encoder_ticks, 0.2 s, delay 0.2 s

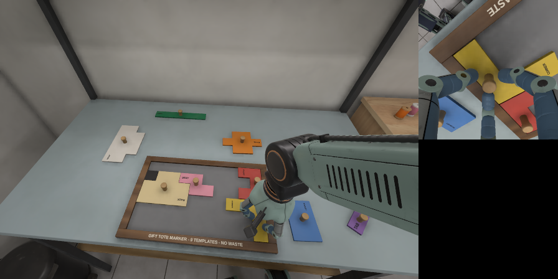R joints -7 -19 141 -1 44 -1, 243 32 33, 2 1 -100, 99 16 2, 30, tips 0 -23 146, 20 12 146, -20 12 146. Torso joints 83. Base. Camera 81 196 528, 67 -12 -73, -17 -99 0
1964,1826,3657,2031,2548,2038,30,0,-23,146,20,12,146,-20,12,146,83,0,0,2048

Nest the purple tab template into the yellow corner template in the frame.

2037,1755,3629,2032,2549,1970,32,0,-23,146,21,12,146,-20,12,146,83,0,0,2048
